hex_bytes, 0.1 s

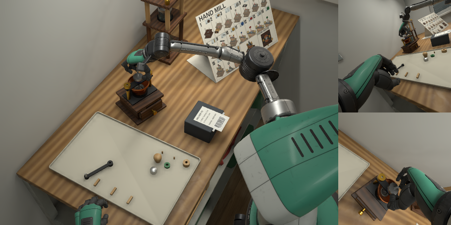R -126 983 966, 1 100 2, -86 -1 51, 27, tips 16 18 106, 16 76 107, 6 43 74, -10 40 66, -21 39 59. L -201 1036 453, 13 83 54, 20 51 -84, 16, tips 15 -32 124, 21 -62 125, 4 -62 125, -13 -63 122, -28 -65 109. Base. Camera 2004, -1 78 63, 100 1 0

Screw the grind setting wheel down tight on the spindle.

7FD80980380A7F3598B73800800800800800800800800800800800800800800800800800800800800800D60800800800800800800800800800800800800800800800800800800
